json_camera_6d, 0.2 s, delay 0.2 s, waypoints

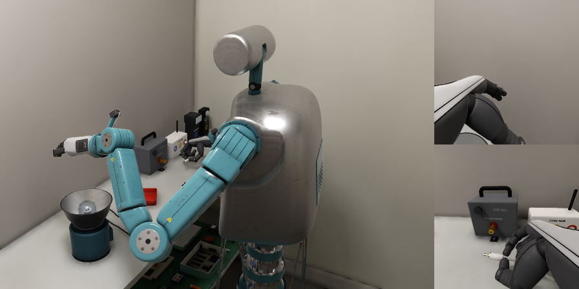R -126 72 1862, -44 88 -18, -78 -28 56, 0, tips 18 35 107, 20 54 108, 6 45 63. L -408 14 1310, -24 16 96, 97 -7 25, 96, tips 15 12 123, 21 -106 124, 4 -106 125. Base. Camera 878, 4 -91 -41
{"right": {"position": [-0.126, 0.072, 1.862], "rotation": [-0.438, -0.388, -0.811, -0.783, -0.279, 0.556], "gripper": 0.000, "thumb": [0.018, 0.035, 0.107], "index": [0.020, 0.054, 0.108], "middle": [0.006, 0.045, 0.063]}, "left": {"position": [-0.408, 0.014, 1.310], "rotation": [-0.106, -0.985, 0.137, 0.965, -0.069, 0.252], "gripper": 0.096, "thumb": [0.015, 0.012, 0.123], "index": [0.021, -0.106, 0.124], "middle": [0.004, -0.106, 0.125]}, "base": [0.000, 0.000, 0.000]}

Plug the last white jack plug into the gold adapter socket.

{"right": {"position": [-0.128, 0.070, 1.852], "rotation": [-0.589, -0.463, -0.662, -0.561, -0.355, 0.748], "gripper": 0.001, "thumb": [0.019, 0.044, 0.102], "index": [0.021, 0.046, 0.103], "middle": [0.006, 0.045, 0.063]}, "left": {"position": [-0.408, 0.014, 1.310], "rotation": [-0.106, -0.985, 0.137, 0.965, -0.069, 0.252], "gripper": 0.096, "thumb": [0.015, 0.012, 0.123], "index": [0.021, -0.106, 0.124], "middle": [0.004, -0.106, 0.125]}, "base": [0.000, 0.000, 0.000]}
